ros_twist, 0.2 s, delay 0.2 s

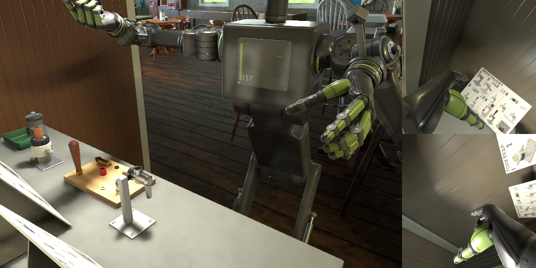R 424 -343 1399, 39 33 86, 91 -2 -41, 72, tips 15 -12 123, 15 106 124, 6 44 74, -9 40 66, -21 39 60. L 489 244 1191, 63 -64 -43, -70 -71 4, 96, tips 15 12 123, 21 -106 124, 4 -106 125, -13 -107 122, -28 -104 102. Base. Camera 979 357 1393, -76 -50 -42, -54 84 -2

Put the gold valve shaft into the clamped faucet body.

right_twist: {linear: {x: 0.105, y: -0.106, z: -0.166}, angular: {x: 1.68, y: 0.60, z: -0.08}}
right_gripper: {position: 0.072}
right_thumb: {thumb_x: 0.000, thumb_y: 0.000, thumb_z: 0.000}
right_index: {index_x: 0.000, index_y: 0.000, index_z: 0.000}
right_middle: {middle_x: 0.000, middle_y: 0.000, middle_z: 0.000}
right_ring: {ring_x: 0.000, ring_y: 0.000, ring_z: 0.000}
right_little: {little_x: 0.000, little_y: 0.000, little_z: 0.000}
left_twist: {linear: {x: 0.000, y: 0.000, z: 0.000}, angular: {x: 0.00, y: 0.00, z: 0.00}}
left_gripper: {position: 0.096}
left_thumb: {thumb_x: 0.000, thumb_y: 0.000, thumb_z: 0.000}
left_index: {index_x: 0.000, index_y: 0.000, index_z: 0.000}
left_middle: {middle_x: 0.000, middle_y: 0.000, middle_z: 0.000}
left_ring: {ring_x: 0.000, ring_y: 0.000, ring_z: 0.000}
left_little: {little_x: 0.000, little_y: 0.000, little_z: 0.000}
cmd_vel: {linear: {x: 0.000, y: 0.000}, angular: {z: 0.00}}
